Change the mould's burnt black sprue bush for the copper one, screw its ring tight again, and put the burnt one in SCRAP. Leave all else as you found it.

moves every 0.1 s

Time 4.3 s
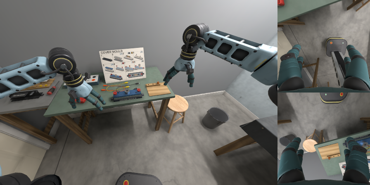C545 R552577347500600500400500510112t519434631i519566631m481566631r481434631e593533283 L440589318500600500599500490112t519566631i519434631m481434631r481566631e381546270

R501500499t500501500i500499500m500499500r500501500 L501499499t500499500i500501500m500501500r500499500
R503505497500493500500t500512500i500488500m500488500r500512500 L509502500500508500500t500488500i500512500m500512500r500488500
R506513495500482500500 L521506501500520500500
R511524493500469500500t500511500i500489500m500489500r500511500 L536512502500535500500t500489500i500511500m500511500r500489500
R515532491500458500500t500510499i500490499m500490499r500510499 L547515503500546500500t500489500i500511500m500511500r500489500
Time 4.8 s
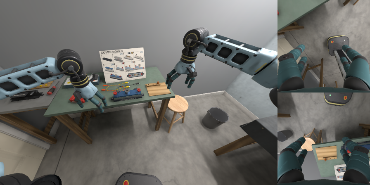C545 R554582346500600500400500490091t519447631i519554632m481554632r481446632e595535282 L446591319499600500595500468092t519554631i519446631m481446631r481554631e384545274

R518538490500451500500t500511500i500490500m500490500r500510500 L555518504500553500500t500489500i500511500m500511500r500489500
R519541489500447500500t500511500i500489500m500489500r500511500 L558519504500556499500t500489500i500511500m500511500r500489500e535497541
R519542488500445500500t500512500i500489500m500489500r500511500 L558519503500557499500t500491500i500511500m500511500r500489500e538499540
R519543488500444500500t500512500i500489500m500489500r500511500 L558519503500558499500i500509500m500509500r500491500e541499538
R519542488500444500500t500505500i500489500m500489500r500511500 L558519503501558499500t500478496i500532494m500532494r500468494
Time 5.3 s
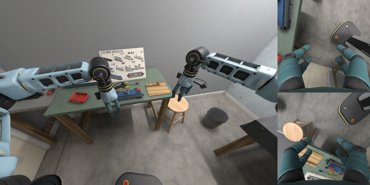C545 R561598342500600500431500428059t519464631i519539631m481539631r481461631e603543278 L468599320499600499548500412063t519539631i519461631m481461632r481539631e396544289

R518542488500444500500t500505500i500496500m500496500r500504500 L559520504501558499500t500493499i500510499m500510499r500490499
R517539489500448500500t500502500i500496500m500496500r500504500 L559520504501558499500t500503500i500497500m500497500r500503500
R515534491500454500500t500512498i500485497m500485497r500515497 L559520504500558499500
R511525493500466500500t500502499i500496499m500496499r500504499 L558519504500558499500
Rt500499500i500500499m500500499r500500499 L558519504500558499500
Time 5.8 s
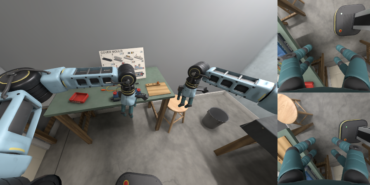C545 R566611339500600500485500401040t519471630i519528630m481528630r481472630e607549275 L490606322499600499473499404060t519539631i519463631m481463631r481537631e415547301

Ri500505501m500505501r500495501 L558519504500558499500
Ri500504501m500504501r500496501 L558519504501558499500e557510514
L555518504501555499500i500499500m500499500r500501500e555510510
L550517504501550499500e551509506
L537513503501538499500e539506503
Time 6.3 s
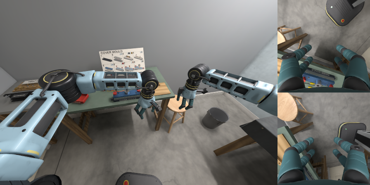C545 R567613338500600500490500400049t519467631i519533631m481533631r481467631e608550274 L511614324499600500416499446061t519539631i519462631m481462631r481538631e436551306

L522508501e523504501
R499499499 L509503500500511499500
hold
hold
hold
hold
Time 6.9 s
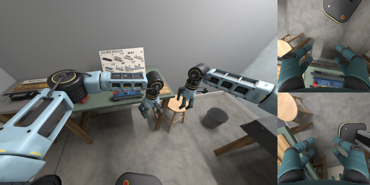C545 R567612338500600500490500401049t519467631i519533631m481533631r481467631e608550274 L515615325500600499409500459061t519539631i519461631m481461631r481539631e441552307

hold
hold
R498498498 L498499499
hold
hold
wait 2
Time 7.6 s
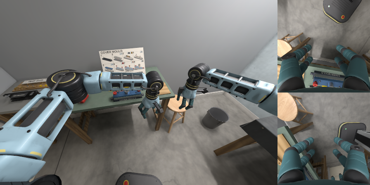C545 R567612338500600500490500401049t519467631i519533631m481533631r481467631e608550274 L515615325500600499409500459061t519539631i519461631m481461631r481539631e441552307

B503500502
B509501507
B519502514
B528503521
L498501502 B537504526
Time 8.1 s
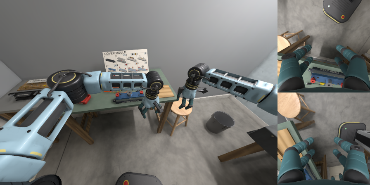C545 R567612339500600500490500401049t519467631i519533631m481533631r481467631e608550273 L515615325500600500409500459061t519539631i519461631m481461631r481539631e442552307

B543505531
B548506535
B551507538
B553507539
B552507539
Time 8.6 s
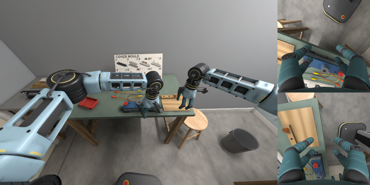C545 R567612338500600500490500401049t519467631i519533631m481533631r481467631e609550270 L515615325500600499409500459061t519539631i519461631m481461631r481539631e442552305

B550507537
B546506534
B540505529
B533504524
L499498497501500500500 B525503518
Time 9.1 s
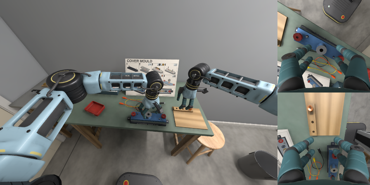C545 R567612338500600499490499401049t519467631i519533631m481533631r481467631e609550271 L515615324500600499409500459061t519539631i519461631m481461631r481539631e441551305

B516501512
hold
L500499498
hold
hold
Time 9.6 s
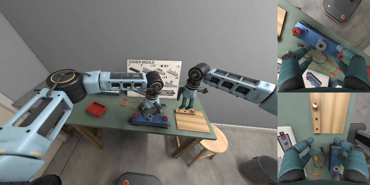C545 R567612338500600500490500401049t519467631i519533631m481533631r481467631e608550274 L515615325500600500409500459061t519539631i519461631m481461631r481539631e441551307

hold
hold
hold
hold
hold
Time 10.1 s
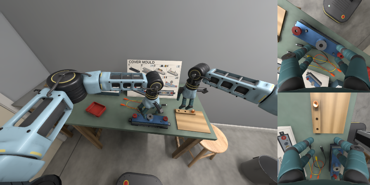C545 R567612338500600500490500401049t519467631i519533631m481533631r481467631e608550274 L515615325500600500409500459061t519539631i519461631m481461631r481539631e441552307

hold
hold
L502512500t500493500i500507500m500507500r500493500
L505524501500501500500t500488500i500512500m500512500r500488500
L506535501t500488500
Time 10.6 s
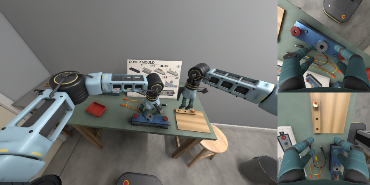C545 R567612338500600500490500401049t519467631i519533631m481533631r481467631e608550274 L516619325500600500409500459047t519531631i519468631m481468631r481532631e442553307

L505539501t500488500i500512500m500512500r500488500
L503534500t500488500i500513500m500513500r500487500
L501526500t500496500i500504500m500504500r500496500
L500515499t500492497i500513496m500513496r500487496
Lt500484494i500525490m500525490r500475490
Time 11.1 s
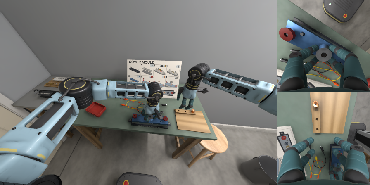C545 R567612338500600500490500401049t519467631i519533631m481533631r481467631e608550274 L517630325499600500409499459025t519521631i519479631m481480631r481521631e445559306

Lt500482493i500526489m500525489r500475489
L499501499500499500500i500524489m500524489r500476489
L499501499500496500500t500482493i500527487m500526487r500473487
L499501499500490500500t500480491i500531484m500530484r500470484
L499501499500476500500t499478489i500533481m500533481r500467481
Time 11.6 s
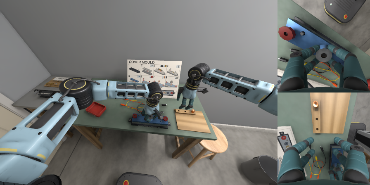C545 R567612338500600500490500401049t519467631i519533631m481533631r481467631e608550274 L517630325500600500411500455018t519517630i519483630m481483630r481517630e445559307

L499501499500461500500t499477489i500535480m500534480r500466480
L499500499500443500500i500534480
L499500499500429500500
L499500499500421500500
L499500499500417500500
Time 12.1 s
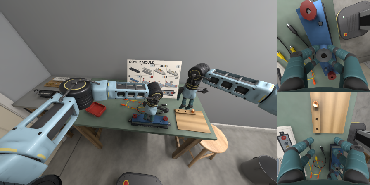C545 R567612338500600500490500401049t519467631i519533631m481533631r481467631e608550274 L517630325500600500470500405017t519516629i519483630m481484630r481517630e445560306

L499500499500416500500
L499500500501415500500
L499500500501415500500
L499500500501415500500
L499500500500415500500
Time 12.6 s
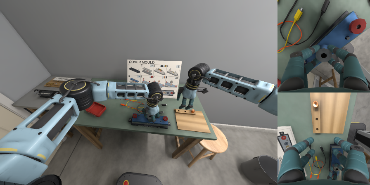C545 R567612338500600500490500401049t519467631i519533631m481533631r481467631e608550274 L517630325500600500572500431017t519516629i519483630m481484630r481517630e445560307

L499500500500415500500
L499500500500415500500
L499500500501416500500
L499500500501416500500
L499500500501416500500
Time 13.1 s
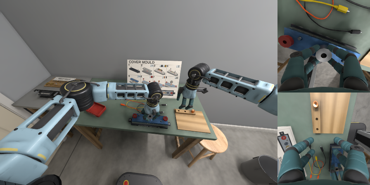C545 R567612338500600500490500401049t519467631i519533631m481533631r481467631e608550274 L517630325500600500594500534017t519516629i519483630m481484630r481516630e444562306

L499500500500415500500
L499500500500415500500
L499500500500415500500
L499500500500416500500e501500500
L499500500500416500500
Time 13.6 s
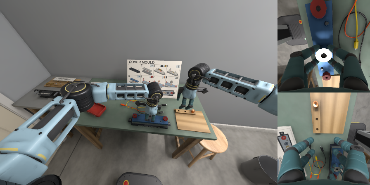C545 R567612338500600500490500401049t519467631i519533631m481533631r481467631e608550274 L517630325500600500511500599017t519516629i519483630m481484630r481516630e444563306

L499500500500416500500
L498499500500415500500
L498499500500415500500
L498499500500415500500
L499500500500420500500
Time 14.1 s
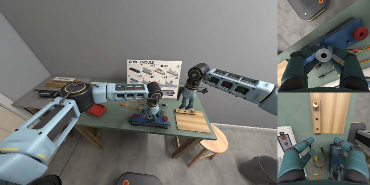C545 R567612338500600500490500401049t519467631i519533631m481533631r481467631e608550274 L517630325500600500416500554017t519516629i519483630m481484630r481516630e444563306

L499500499500440500500
hold
hold
hold
L499500499500498500500t499478490i501534480m501534480r501466480
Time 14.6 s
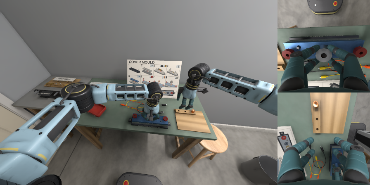C545 R567612338500600500490500401049t519467631i519533631m481533631r481467631e608550274 L517630325500600500401500516017t519516629i519483630m481484630r481516630e444564306

Li501535480m501534480r501466480
Li501535480m501534480r501466480
Li501534480m501534480r501466480
Lt499483493i501527486m501527486r501473486
L499501499500501500500t500494498i500510496m500510496r500490496
L499502499500502500500t500501500i500499500m500499500r500501500
L498502499500505500500t500503500i500497500m500497500r500503500
L499502499500510500500t500505500i500496500m500495500r500505500
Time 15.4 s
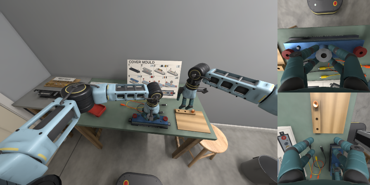C545 R567612338500600500490500401049t519467631i519533631m481533631r481467631e608550274 L517630325500600500401500517022t520518630i519481630m481482630r481519630e444564306

L499502499500524500500t499508501i500492501m500492501r500508501
L499500499500539500500t499509501i500492501m500491501r500509501
L499499499500556500500t499505501i500494501m500493501r500506501
L499499499500569500500i500498500m500497500r500502500
L499499499500577500500
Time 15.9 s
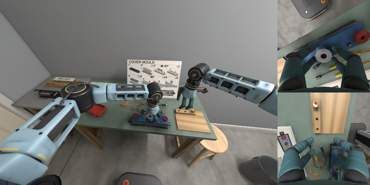C545 R567612338500600500490500401049t519467631i519533631m481533631r481467631e608550274 L517630325500600500423500564038t519527631i519473631m481472631r481527631e444564306

L499499499500581500500
L499499499500583500500
L499499499500584500500
L499500499500584500500
L499500499500584500500
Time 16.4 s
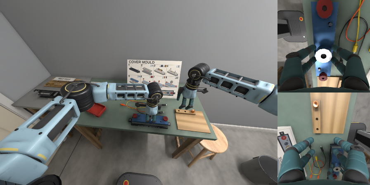C545 R567612338500600500490500401049t519467631i519533631m481533631r481467631e608550274 L517630325500600500521500598038t519527631i519473631m481473631r481527631e444562306

L499500499500583500500
L499499499500583499500
L499499499500583499500
L499499499500583499500
L499499499500584500500
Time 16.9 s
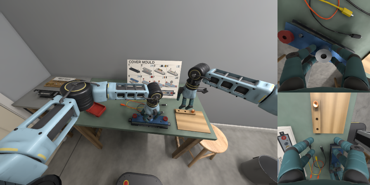C545 R567612338500600500490500401049t519467631i519533631m481533631r481467631e608550274 L517630325500600500597500525038t519527631i519473631m481473631r481527631e444561306

L499499499500584500500
L499499499500584500500
L499500499500583499500
L499500499500583499500
L499500499500583499500
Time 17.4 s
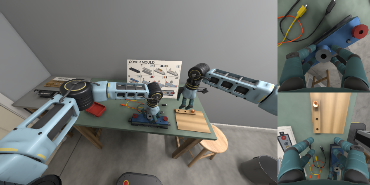C545 R567612338500600500490500401049t519467631i519533631m481533631r481467631e608550274 L517630325500600500566500424038t519527631i519473631m481473631r481527631e444561306

L499499499500584500500
L499499499500584500500
L499499499500584500500
L499500500500583500500
L499500500500583500500
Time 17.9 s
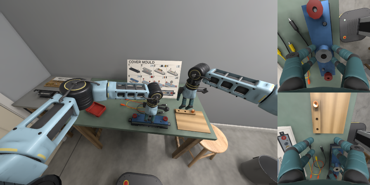C545 R567612338500600500490500401049t519467631i519533631m481533631r481467631e608550274 L517630325500600500461500408038t519527631i519473631m481473631r481527631e445560306

L499499500500579500500
L499499499500559500500
L499499499500535500500
hold
hold
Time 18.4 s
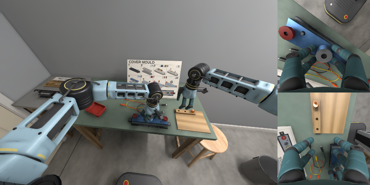C545 R567612338500600500490500401049t519467631i519533631m481533631r481467631e608550274 L517630325500600500410500457038t519527631i519473631m481473631r481527631e445560306

hold
hold
Lt500495500i500506500m500505500r500495500
L499499499500498500500t500497500i500503500m500503500r500497500
L499499499500495500500t500490498i500516496m500516496r500484496
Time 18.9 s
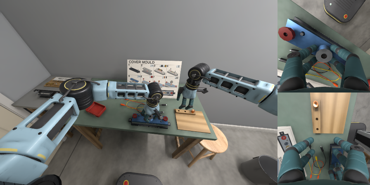C545 R567612338500600500490500401049t519467631i519533631m481533631r481467631e608550274 L517630325500600500410500457031t519524631i519477631m481476631r481524631e445560306

L499500499500490500500t500496500i500505500m500504500r500496500
L499500499500476500500t500496501m500504501r500497501
L499499499500461500500t500498500i500505499m500504500r500495499
L499500499500444500500t500487495i500521492m500520492r500479492
L499500499500431500500t500478489i500533482m500533482r500467482
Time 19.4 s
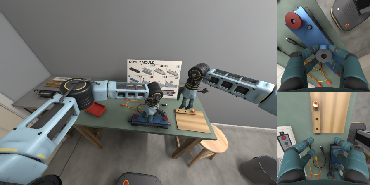C545 R567612338500600500490500401049t519467631i519533631m481533631r481467631e608550274 L517630325499600500436499423020t519519630i519482630m481483630r481518630e445560306

L499500499501422500500t500477488i500535479m500534479r500465479
L499499499501418500500t499479490i500534480m500533481r500466480e500499500
L499499499501417500500m500532481
L499499499500416499500
L500499499500416499500
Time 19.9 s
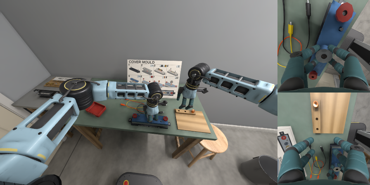C545 R567612338500600500490500401049t519467631i519533631m481533631r481467631e608550274 L517630325500600500538500407018t519517629i519483630m481484629r481517630e445560306

L500499499500416500500
L500499499500416500500
L500499499500416500500
L500499499501416500500
L500498499500416500500
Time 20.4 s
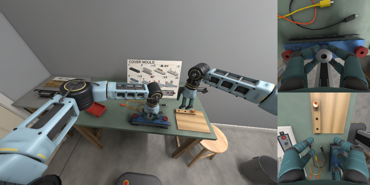C545 R567612338500600500490500401049t519467631i519533631m481533631r481467631e608550274 L517630325500600500598500482018t519517629i519483630m481484629r481517630e444561306

L500498500500416500500
L500498500500416500500
L500498500500416500500
L500498500501416500500
L500498500500417500500
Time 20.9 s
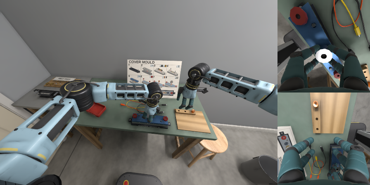C545 R567612338500600500490500401049t519467631i519533631m481533631r481467631e608550274 L517630325500600500551500586018t519517629i519483630m481484629r481517630e444562306

L499498500500417500500
L499498500500416500500
L499498500500416501500
L499498500500416501500
L499498500500416500500
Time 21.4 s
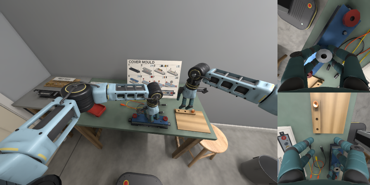C545 R567612338500600500490500401049t519467631i519533631m481533631r481467631e608550274 L517630325500600500455500589018t519517629i519483630m481484629r481517630e444563306

L499498500500416500500e502501500
L499498500500420500500
L499498499500441500500
L499498499500465500500
hold
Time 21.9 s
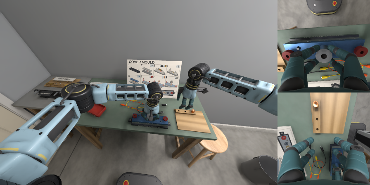C545 R567612338500600500490500401049t519467631i519533631m481533631r481467631e608550274 L517630325500600500401500516018t519517629i519483630m481484629r481517630e444564306

hold
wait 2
L499497499t499485494i501526487m501525487r501474487
L499496499500501500500t500495499i500509497m500509497r500491497
L499496499500505500500t500501500i500499500m500499500r500501500
L499496499500511500500t500503500i500497500m500497500r500503500
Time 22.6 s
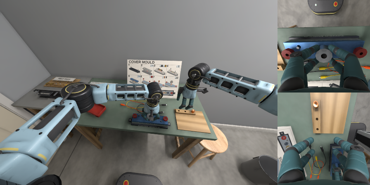C545 R567612338500600500490500401049t519467631i519533631m481533631r481467631e608550274 L517630325500600500401500515020t520518630i519482630m481483630r481519630e444564306

L499497499500524500500t500505500i500496500m500495500r500504500
L499498499500539500500t499507500i500493500m500492500r500506500
L499499499500556500500t499508501i500492501m500491501r500507501
L499500499500569500500t499504501i500495501m500494501r500505501
L499499499500577500500m500498501
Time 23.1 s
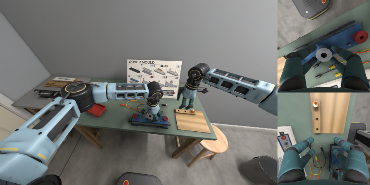C545 R567612338500600500490500401049t519467631i519533631m481533631r481467631e608550274 L518629325500600500422500563038t519527630i519473631m481473631r481526631e444563306

L499499499500581500500
L499499499500583500500
L499500499500584500500
L499500499500584499500
L499500499500584499500
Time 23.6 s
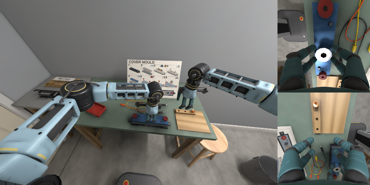C545 R567612338500600500490500401049t519467631i519533631m481533631r481467631e608550274 L518629325500600500520500598038t519527631i519473631m481473631r481527631e444562306

L499499499500584499500
L498499499500584500500
L498499499501583500500
L499499499501583500500m500499500
L499499499500583500500
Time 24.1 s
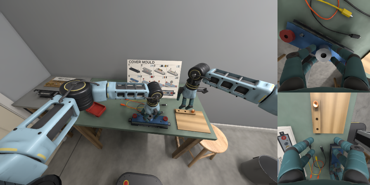C545 R567612338500600500490500401049t519467631i519533631m481533631r481467631e608550274 L517629325500600500597500526038t519527631i519473631m481473631r481527631e444561306

L499499499500584500500
L499500499500584500500
L499500499500584499500
L499500499500584500500
L499499499500584500500
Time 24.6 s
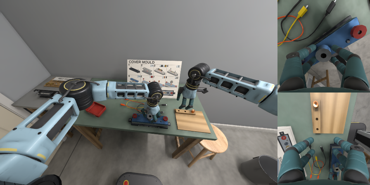C545 R567612338500600500490500401049t519467631i519533631m481533631r481467631e608550274 L517629325500600500566500425038t519527631i519473631m481473631r481527631e444560306

L499499499500584500500
L499499499500583500500
L499499500500583500500
L499499500500583500500
L499499500500584500500
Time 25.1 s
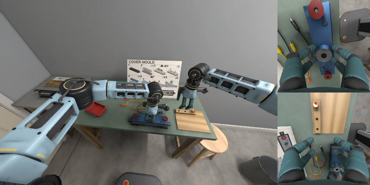C545 R567612338500600500490500401049t519467631i519533631m481533631r481467631e608550274 L518629325500600500462500407038t519527631i519473631m481473631r481527631e444559306

L499500499500580500500
L499500499500559500500
L499500499500535500500
hold
L499499499
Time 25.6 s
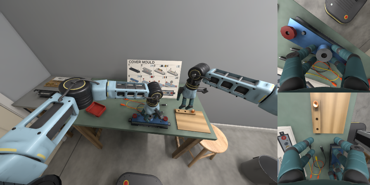C545 R567612338500600500490500401049t519467631i519533631m481533631r481467631e608550274 L518629325500600500411500455038t519527631i519473631m481473631r481527631e444559306

hold
hold
Lt500495500i500506500m500506500r500494500
L499499499500498500500t500497500i500504499m500504499r500496499
L499500499500495500500t500490497i500517495m500517495r500483495
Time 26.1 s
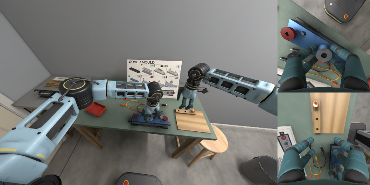C545 R567612338500600500490500401049t519467631i519533631m481533631r481467631e608550274 L518629325500600500410500457031t519524631i519477631m481476631r481523631e444559306

L499500499500489500500t500496500i500505500m500505500r500495500
L499500499500476500500t500496501i500503501m500503501r500502501
L499499499500461500500t500496500i500508498m500506499r500492498
L499500499500444500500t500486495i500523490m500522491r500476490
L499500499500431500500t500480490i500532483m500531484r500467483
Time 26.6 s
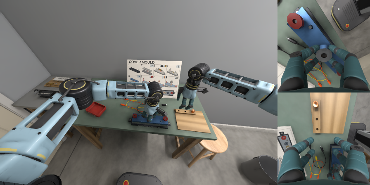C545 R567612338500600500490500401049t519467631i519533631m481533631r481467631e608550274 L517629325500600500437500423020t519519630i519483630m481483630r481519630e445559306

L499499499500422500500t500479489i500533481m500532481r500466481e501499500
L499499499500418500500t500479490i500533481m500533481r500466481
L499499499500417500500m500532481
L499498499500417500500t499480491
L500498499500416500500r500467481
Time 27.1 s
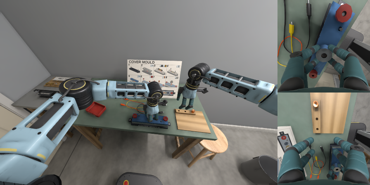C545 R567612338500600500490500401049t519467631i519533631m481533631r481467631e608550274 L517629325499600499538500407018t520518629i519483630m481484629r481517630e445559306

L500498499501416500500
L500498499501416500500
L500498499501416500500
L500498499500416500500
L500498499500416500500
